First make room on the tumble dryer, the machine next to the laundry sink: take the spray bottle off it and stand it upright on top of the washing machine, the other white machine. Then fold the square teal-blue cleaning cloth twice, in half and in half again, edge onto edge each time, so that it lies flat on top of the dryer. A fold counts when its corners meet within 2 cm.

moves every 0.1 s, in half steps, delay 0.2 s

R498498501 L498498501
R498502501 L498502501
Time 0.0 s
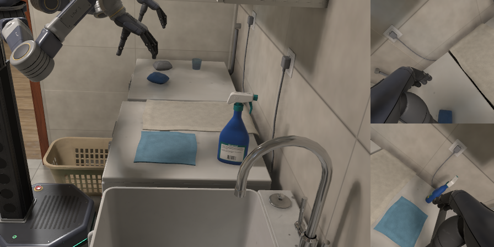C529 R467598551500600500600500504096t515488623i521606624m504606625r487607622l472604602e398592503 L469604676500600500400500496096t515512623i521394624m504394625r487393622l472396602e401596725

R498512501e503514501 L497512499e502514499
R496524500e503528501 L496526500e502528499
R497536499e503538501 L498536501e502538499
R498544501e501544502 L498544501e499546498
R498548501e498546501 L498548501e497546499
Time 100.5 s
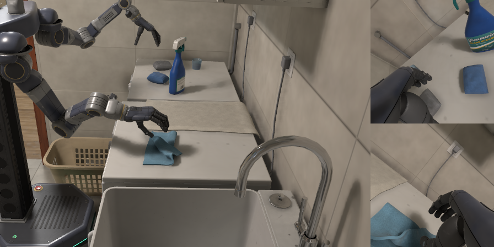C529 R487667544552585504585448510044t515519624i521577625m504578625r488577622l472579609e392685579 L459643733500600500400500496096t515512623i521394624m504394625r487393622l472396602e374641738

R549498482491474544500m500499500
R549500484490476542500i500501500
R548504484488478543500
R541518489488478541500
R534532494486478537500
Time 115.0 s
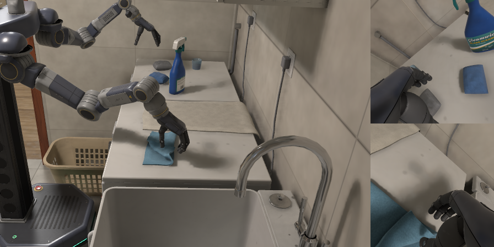C529 R500673528488599499599512507047t515515624i522578625m504577626r487579622l471578610e424654561 L459642733500600500400500496096t515512623i521394624m504394625r487393622l472396602e373641738

R498498507499476503500
R497498510500476504500
R499498509500476504500
R499498509499478503500
R499500509501478502500
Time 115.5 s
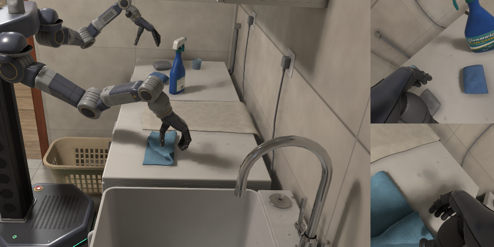C529 R500673530485599495594516529050t515514624i521580626m504580626r488580622l472582609e425650558 L459642733500600500400500496096t515512623i521394624m504394625r487393622l472396602e373641738

R498502507501480502500
R500506504499486503500
R501510504
R503508501500498500500
R500506500
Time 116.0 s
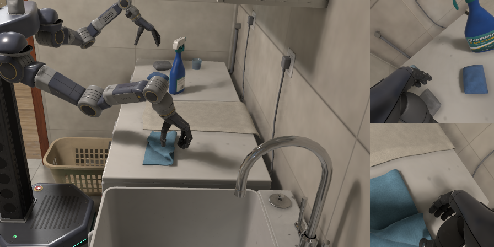C529 R501674532483598491587519545050t515514624i521580626m504580626r488580622l472582609e426647556 L459642733500600500400500496096t515512623i521394624m504394625r487393622l472396602e373641738

hold
R497500499
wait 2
R495502498503498497500t500494500i500506500m500506500r500506500l500507500
R492502496505498492500t500491500i500509500m500509500r500509500l501507500
R489502493507498489500l501505500
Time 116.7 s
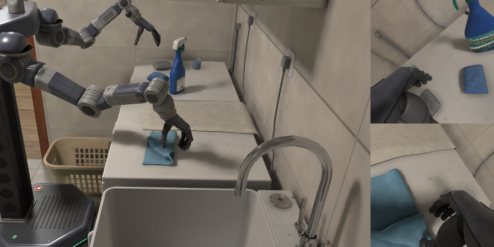C529 R501675532484598491587519545050t515514624i521580626m504580626r488580622l472582609e426647556 L459642733500600500400500496096t515512623i521394624m504394625r487393622l472396602e373641738

R489502493508496486500
R489504493508496486500l500501500
R489504493506498487500l500502500
R492510495505498492500
R492518496l500501500
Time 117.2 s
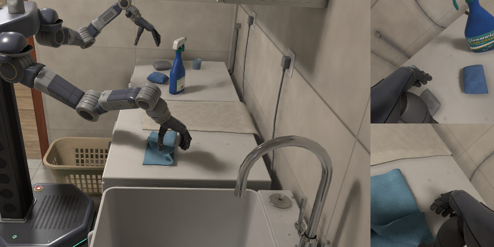C529 R500676531494600497587507549068t515505624i521588626m504588626r488589622l473589609e424653557 L459642733500600500400500496096t515512623i521394624m504394625r487393622l472396602e373641738

R492520496501500497500
R494518496t500503500i500497500m500497500r500498500l499499500
R495510498t501504500i500498500m500499500
R492504496501500497500t500503500i500498500m500497500r500497500l500497500
R490500495504500494500t500502500m500499500r500496500l500498500
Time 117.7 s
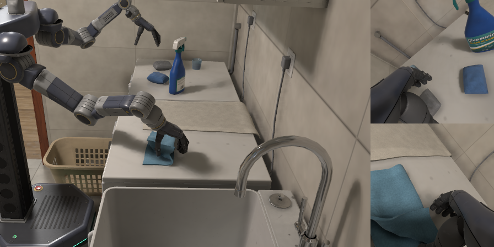C529 R498680530499600499587501549068t515505624i521588626m504588626r488589622l473590609e421657557 L459642733500600500400500496096t515512623i521394624m504394625r487393622l472396602e373641738

R490498495505500492500t500507500i500496500m500497500r500494500l500496500
R489496493509500484500t500504500m500495500
R487496494511500479500t500504500i500495500m500495500r500495500l500495500
R485496493511500479500t500503500i500495500m500495500r500496500
R484496491511500479500t500504500i500495500m500495500r500495500l500495500e491514510
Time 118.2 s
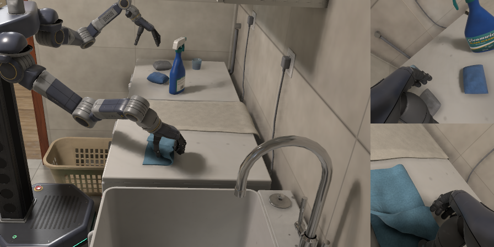C529 R497681530507600504587492549056t515512624i521584626m504584626r488582622l472584609e419660558 L459642733500600500400500496096t515512623i521394624m504394625r487393622l472396602e373641738

R484496491513500478500t500504500i500495500m500494500
R484496491514500480500t500504500i500495500m500494500r500495500l500495500
R484496491514500480500t500504500i500495500m500495500r500496500l500496500
R486498490513500478500t500504500i500494500m500494500r500495500l500495500
R486500490511500479500t500504500i500495500r500496500l500496500
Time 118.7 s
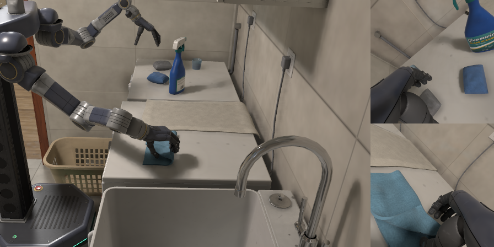C529 R494679528525596514583471547045t515516624i521577626m504576626r488576622l472578609e416666560 L459642733500600500400500496096t515512623i521394624m504394625r487393622l472396602e373641738

R486498492510500481500t500504500
R490500495507500489500r500494500l500494500
R495500498502500495500t500507499i500496499m500497499r500493500l500493500
Rt500502500i500499500m500500499r500501500l500501500
hold
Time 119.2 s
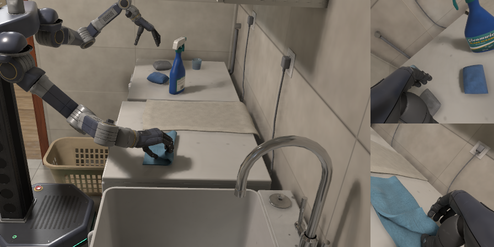C529 R491679526543587524576451543032t515522625i521570626m504570626r488569622l472571609e413669561 L459642733500600500400500496096t515512623i521394624m504394625r487393622l472396602e373641738

Ri500502500m500502500
hold
hold
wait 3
R495500498
R490500495
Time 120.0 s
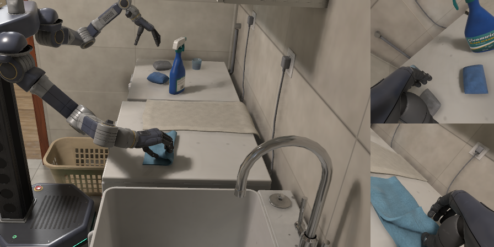C529 R491679527543587525575450543030t515525625i521570625m504570625r488570622l472572609e413669561 L459642733500600500400500496096t515512623i521394624m504394625r487393622l472396602e373641738

R486500492
R486500490
R486500492
R487500494t500497500i500502501m500502501r500502500l500502500
R492498496504500494500
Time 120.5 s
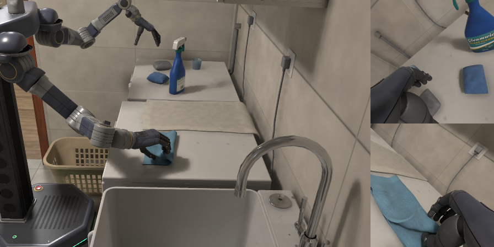C529 R488679525543587524575450543030t515525625i521570625m504570625r488570622l472572609e412670560 L459642733500600500400500496096t515512623i521394624m504394625r487393622l472396602e373641738

R497494499508500488500t500496500i500504500m500503500r500503500l500504500
R501494502505500492500t500496500m500503500r500503500
R503496503
R503496503t500496500i500504500m500504500r500504500l500504500
R503494501
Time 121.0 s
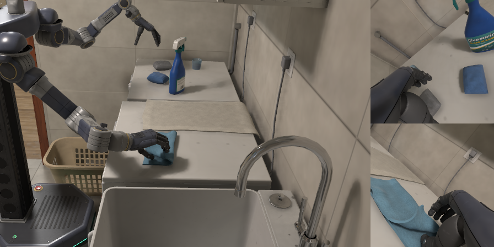C529 R488678525548583528573445541038t515520625i521574625m504573625r488574622l472576609e411671560 L459642733500600500400500496096t515512623i521394624m504394625r487393622l472396602e374641738

R503494501t500495500i500505500m500505500r500505500l500505500
hold
R500498500
Rt500499500
hold
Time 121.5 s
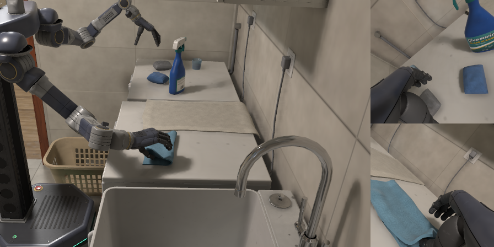C529 R489677526548583528573445541050t515514625i521579625m504579625r488580622l472582609e412670561 L459642733500600500400500496096t515512623i521394624m504394625r487393622l472396602e374641738

hold
R495500498499500498500t500503500i500497500m500497500r500497500l500497500
R492502496t500505500i500498500m500499500r500494500l500494500
R492504495499500498500t500504500i500497500m500497500r500497500l500498500
Rt500505500i500495500m500495500r500495500l500496500
R494502496t500504500r500496500l500496500
R492502496t500504500i500495500m500495500r500495500
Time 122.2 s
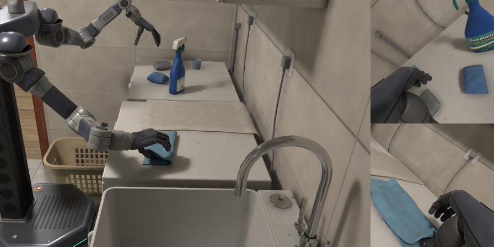C529 R488678525549583527572444541045t515518625i521577625m504578625r488576622l472578609e411671561 L459642733500600500400500496096t515512623i521394624m504394625r487393622l472396602e373641738

R492502496t500504500i500495500m500495500r500495500l500495500
R495502498t500504500i500495500m500495500r500495500l500495500
R495504498t500505500i500495500m500495500r500495500l500495500
R492504496t500505500i500495500m500495500r500495500l501495500
R492502496t500505500i500495500m500495500r500496500l501495500
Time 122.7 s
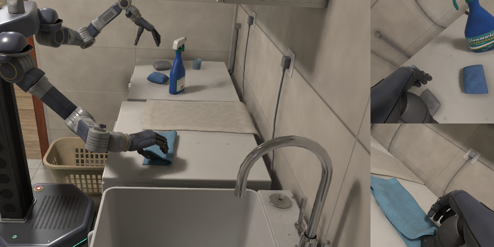C529 R487679524549583527572444541031t515523625i521569625m504569625r488569622l472571609e411671560 L459642733500600500400500496096t515512623i521394624m504394625r487393622l472396602e374641738

R494502496t500505500i500495500m500495500r500495500l500494500
R494502496t500505500i500495500m500495500r500496500
R495502498t500505500i500495500m500495500r500495500l500495500
R495502498t500505500i500495500m500495500r500496500l500496500
R492502496t500505500i500495500m500494500r500495500l500494500
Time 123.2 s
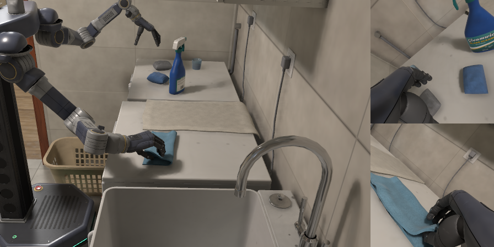C529 R486680523549583527572444541018t515530625i521563625m504563626r488562622l472564609e410672560 L459642733500600500400500496096t515512623i521394624m504394625r487393622l472396602e374641738

R492502496t500505500i500495500m500494500r500494500l500494500
R495502498t500506500i500494500m500494500r500494500l500494500
Rt500506500i500494500m500494500r500494500l501494500
Rt500507499i500493499m500494499r500494500l500494500
Rt500509499i500492498m500494499r500495500
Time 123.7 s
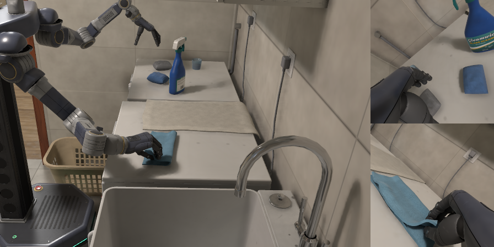C529 R485681523549583527572444541002t515537625i521555626m504554626r488554622l472555610e410673560 L459642733500600500400500496096t515512623i521394624m504394625r487393622l472396602e374641738

Rt500509498i500493498m500497499
Rt501515495i499491497m500496498
Rt502521492i499487495m501494496
Rt502522492
Rm501494497
hold
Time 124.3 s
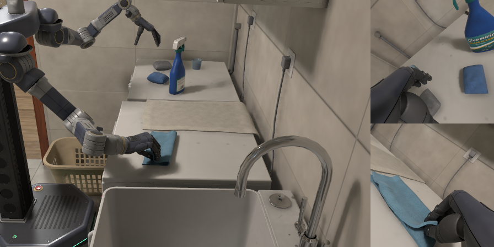C529 R484681523549583527572444541000t515538626i522553626m504550626r488547622l472549610e410673560 L459642733500600500400500496096t515512623i521394624m504394625r487393622l472396602e374641738

hold
R500498500
R504496500
R507496502
R510496503
R510494503
R508494504
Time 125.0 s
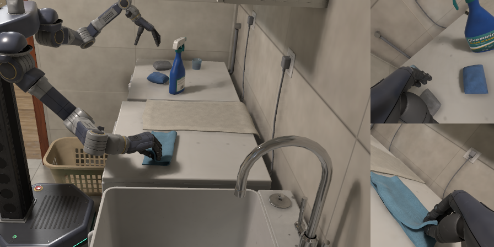C529 R486680523549583527572444541000t515538626i523553626m504551626r488547622l472549610e410672560 L459642733500600500400500496096t515512623i521394624m504394625r487393622l472396602e374641738

R505496502
R503498501
hold
hold
R497502499502500499500
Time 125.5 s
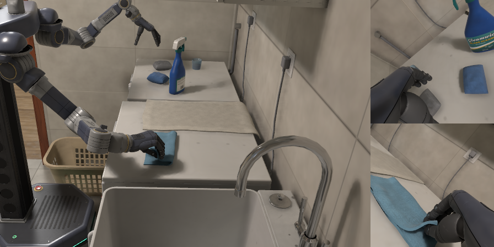C529 R488679524549583527572444541000t515538626i523553626m504551626r488547622l472549610e411671560 L459642733500600500400500496096t515512623i521394624m504394625r487393622l472396602e374641738

R496504500
R494506500
R494504500t502520493
R498500501t501515495i497492497m500496498r500502500l500502500
R501496502t501507497i498497498m500500498r500505500l500505500
R503496503t500496499i499509501m500508499r500512500l499512501
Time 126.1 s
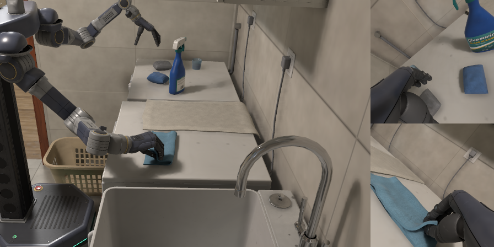C529 R487680524549583528572444541000t515538626i523553626m504551626r488547622l472549610e410672560 L459642733500600500400500496096t515512623i521394624m504394625r487393622l472396602e374641738

R503496501t501501499i499501499m500503499r500506500l500505500
R503496501t501492499i499510498m500511499r500508499l500510500
R503496501t500497500i499502499m500504500r500503500l501503499
R503496501t500491500i500508500m500509500r500509500l500506499
R503494501t500496500i500503500m500503500r500506500l501505500
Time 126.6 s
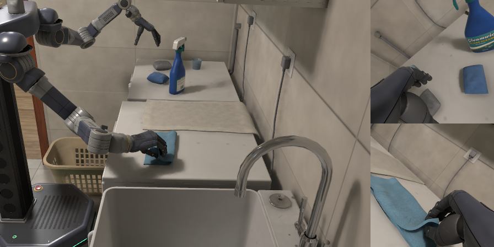C529 R488680525549583528572444541005t515537624i521557626m504557625r488557622l472558610e411672560 L459642733500600500400500496096t515512623i521394624m504394625r487393622l472396602e374641738

R503494503t500493500i500507500m500507500r500508500l500509500
R503496503t500497500i500503500m500502500r500503500l500505500
R503496501t500493500i500507500m500506500r500506500l500507500
R501496502t500496500i500503500m500503500r500503500l500503500
R494496502t500494500i500506500m500506500r500507500l500506500
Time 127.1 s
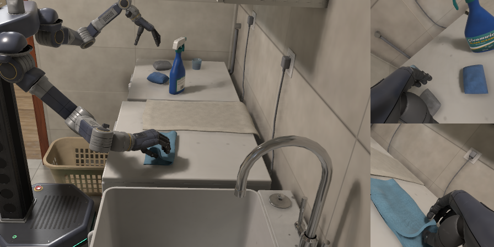C529 R490679526549583528572444541024t515528624i521566625m504567625r488567622l472569609e411671561 L459642733500600500400500496096t515512623i521394624m504394625r487393622l472396602e374641738

R488496502t500497500i500503500m500503500r500503500l500503500e504498505
R481496501t500494500i500506500m500506500r500506500l500506500
R477494500t500496500i500503500m500503500r500503500l500503500
R473494502t500494500i500505500m500506500r500506500l500506500
R471494502t500497500m500503500r500503500l500503500
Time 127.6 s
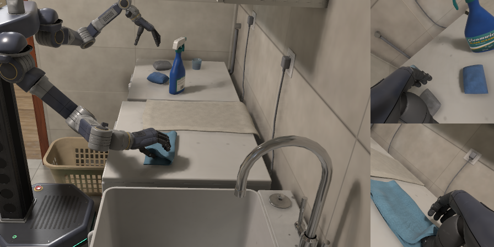C529 R488678526549583528572444541036t515521624i521573625m504573625r488573622l472575609e411671562 L459642733500600500400500496096t515512623i521394624m504394625r487393622l472396602e374641738

R468494501t500496500i500504500m500504500r500504500l500504500
R466494500
R468492499
R472490500
R483494500
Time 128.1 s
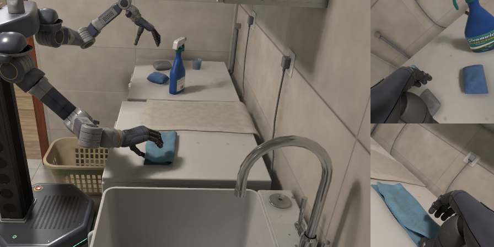C529 R480676527549583527572444541049t514515624i521579625m504579625r487579622l472582609e409674564 L459642733500600500400500496096t515512623i521394624m504394625r487393622l472396602e374641738

hold
hold
hold
hold
R497494503499506503500t501503500i500499500r500497500l500497500
R497490510498516507500t501508499i500496500m500498500
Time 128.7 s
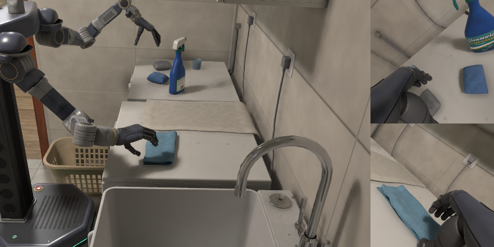C529 R477675527549583528572444541050t514514624i521579625m504579625r487580622l472582609e408675564 L459642733500600500400500496096t515512623i521394624m504394625r487393622l472396602e374641738

R496484517497528510500t501503500i500499500m500499500
R496480523496538512500t500507500i500496500m500498500e478514555
R496480525496546517500t500498500i500499500m500498500e474512561
R499482526497550516500t500498500e471512560
R501486525500550513500i500501500e470510556
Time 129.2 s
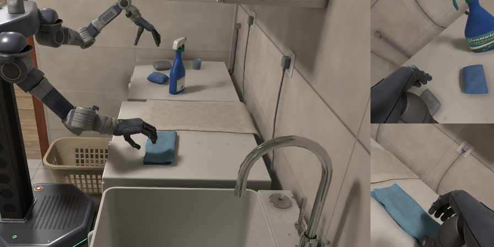C529 R476672531546588514585452523041t515521624i521576625m504578625r487577622l472579609e404677572 L459642733500600500400500496096t515512623i521394624m504394625r487393622l472396602e374641738

R503490525502550512500e473504553
R504492522502550512500
R504494522502552512500
R505494524503552514500
R507494523503552514500
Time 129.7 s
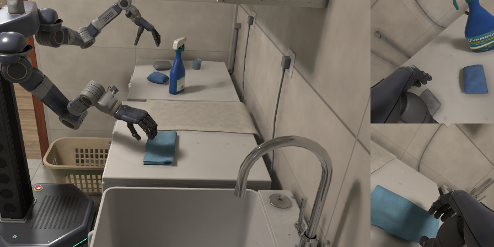C529 R476669537538593496591462483043t515518624i521576625m504576625r487577622l472579609e396679587 L459642733500600500400500496096t515512623i521394624m504394625r487393622l472396602e374641738

R505496524502552510500
R503498526498552507500
R504502533495550504500
R504504539489550500500
R505506543485550495500
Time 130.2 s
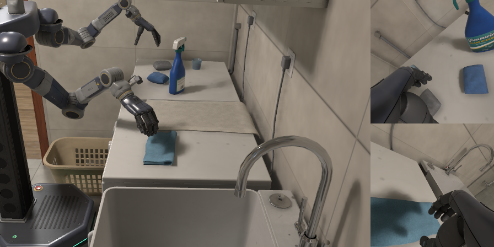C529 R478668545521596481572472437043t515518624i521576625m504576625r487577622l472579609e394674600 L459643733500600500400500496096t515512623i521394624m504394625r487393622l472396602e374641738

R505510547482550492500
R506510549482550492500
R507510547482550492500
R507510547482550492500
R506510545482548492500
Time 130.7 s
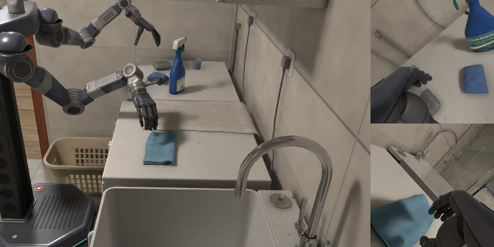C529 R479670558512590459535457417043t515518624i521576625m504576625r487577622l472579609e392672605 L459642733500600500400500496096t515512623i521394624m504394625r487393622l472396602e374641738

R505512537486538492500
R503518525490528495500
R500522511495516498500
R498522501499506498500e509490501
R497520497
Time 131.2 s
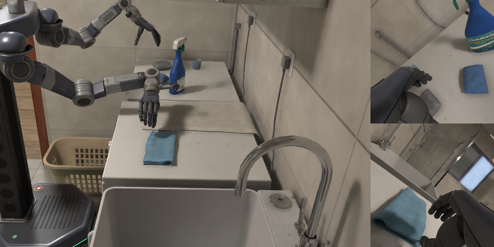C529 R481674567500583444501444417043t515518624i521576625m504576625r487577622l472579609e403662606 L459643733500600500400500496096t515512623i521394624m504394625r487393622l472396602e374641738

R497514499
hold
hold
hold
hold
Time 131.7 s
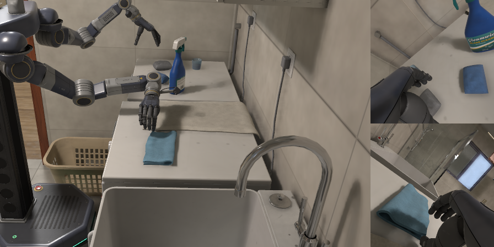C529 R481678567500583444500444417043t515518624i521576625m504576625r487577622l472579609e403662606 L459643733500600500400500496096t515512623i521394624m504394625r487393622l472396602e374641738

hold
R499498496
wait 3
R497504493500502500500
R496506489
R497506486
R498502488
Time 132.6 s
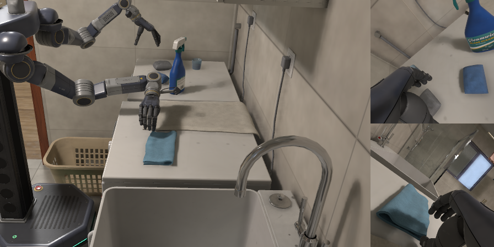C529 R481678567500583444499444417043t515518624i521576625m504576625r487577622l472579609e403662606 L459642733500600500400500496096t515512623i521394624m504394625r487393622l472396602e374641738

R498498488
R498496490
R500496489
R501494487
R501494487
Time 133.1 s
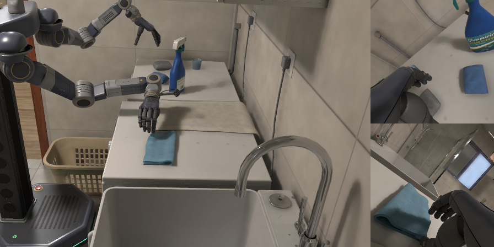C529 R480679564499583444499444417043t515518624i521576625m504576625r487577622l472579609e403663605 L459642733500600500400500496096t515512623i521394624m504394625r487393622l472396602e374641738

R501496487
R503496486
R503496486
R501498491
hold
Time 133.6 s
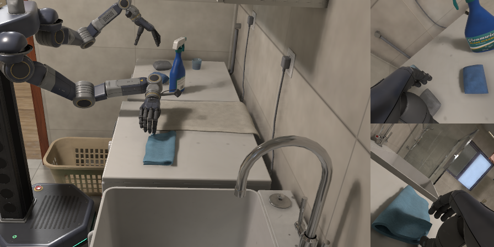C529 R481678561499583444499444417044t515518624i521576625m504576625r487577622l472579609e404663604 L459642733500600500400500496096t515512623i521394624m504394625r487393622l472396602e374641738

hold
R495500504
R493502509
R493502515
R492500518498500501500
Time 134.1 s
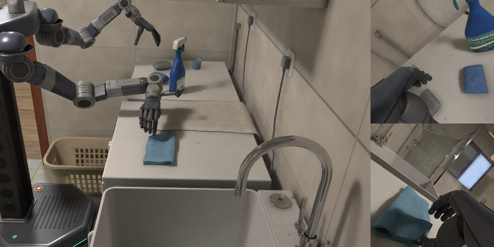C529 R482678561499583444499444417044t515518624i521576625m504576625r487577622l472579609e404663603 L459642733500600500400500496096t515512623i521394624m504394625r487393622l472396602e374641738

R492498520
R492498520
R494494519
R496492517
R497494510
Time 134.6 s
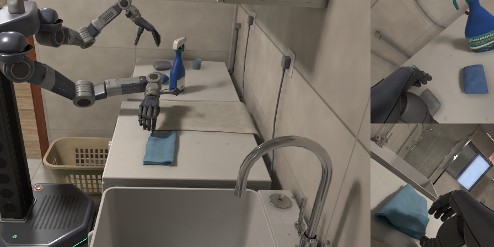C529 R480678566499582443499443418044t515518624i521576625m504576625r487577622l472579609e403662605 L459643733500600500400500496096t515512623i521394624m504394625r487393622l472396602e374641738

hold
hold
hold
R498492488515500499500t500505500i500495500m500495500r500495500l501496500
R500486477527500498500e502488510
R501484468538500499500i500495500r500495500l500496500e509478512
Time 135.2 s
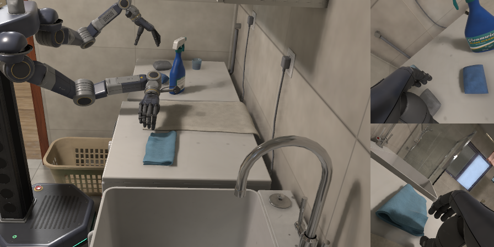C529 R480677568499582443499443418044t515518624i521576625m504576625r487577622l472579609e403661606 L459642733500600500400500496096t515512623i521394624m504394625r487393622l472396602e374641738

R501486463546500498500t500503500i500495500m500495500r500495500l500496500
R502494459548500497500t500503500i500496500r500496500l500496500
R502504459547500500500t500503500r500497500l500496500
R501510470536498499500t500501500m500501500l500497500
R501514480523500498500t500505499i500497499m500499500
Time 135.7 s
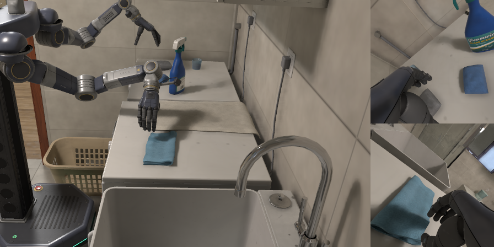C529 R481675561500597477499477403030t515523624i521569625m504569625r488569622l473573609e406656607 L459642733500600500400500496096t515512623i521394624m504394625r487393622l472396602e374641738

R500518489511500500500t500501500i500499500m500499500
R498518494t500506499i500497500m500498500
R497518499500500500500t499499500i500501500
R497514499t500503500i500498500m500499500
R497508499t500498501i500502500m500501500
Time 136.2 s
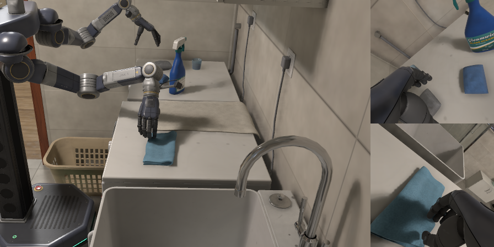C529 R482679557500600497499497400025t516527624i521566625m504567625r488568622l472570609e409654606 L459642733500600500400500496096t515512623i521394624m504394625r487393622l472396602e374641738

Rm500501500
hold
hold
R499498496t500502500i500497500m500497500r500497500l500497500
R498498494t500505499i500498500m500499500r500494500l500495500
R497498493t501511497i500495499m500498499l500495500
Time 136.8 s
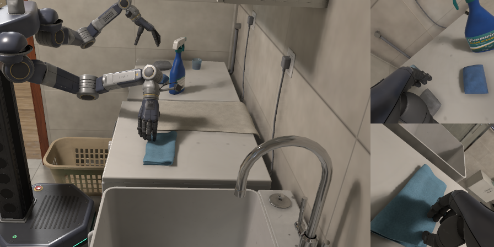C529 R482681557500600497499497400025t515527624i521567625m504568625r488568622l472570609e409655605 L459642733500600500400500496096t515512623i521394624m504394625r487393622l472396602e374641738

R497498493t501515496i500494498m500497499r500496500l500496500
R499498492
Rt500506498r500499500
R498500494t500503500i500498500m500498500r500498500l500498500
R498500494
